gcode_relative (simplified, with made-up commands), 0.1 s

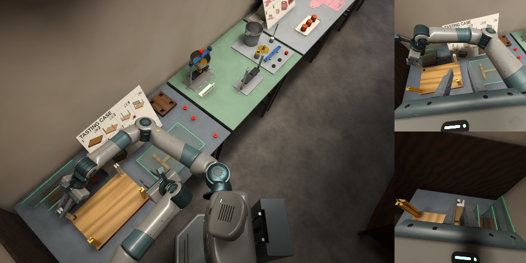R 767 -105 184, 52 57 -64, 74 -67 0, 20. L 376 -211 354, 50 -50 -71, -71 -71 0, 45. Base. Camera 247 171 1437, -6 -48 -87, -100 2 6

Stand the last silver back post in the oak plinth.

T1 G91 G1 X-0.4 Y-0.9 Z-2.1 A0.0 B0.0 C0.0 S0.0
